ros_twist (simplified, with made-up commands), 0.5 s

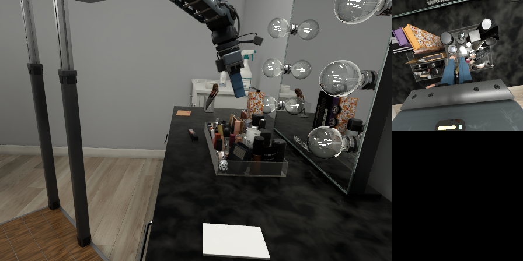R 727 511 210, 26 22 -94, 68 -73 2, 13. Camera 1122 -133 311, -63 72 -30, 74 67 5

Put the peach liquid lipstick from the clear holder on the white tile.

twist: {linear: {x: -0.008, y: 0.004, z: -0.024}, angular: {x: 0.00, y: 0.00, z: 0.00}}
gripper: {position: 0.034}
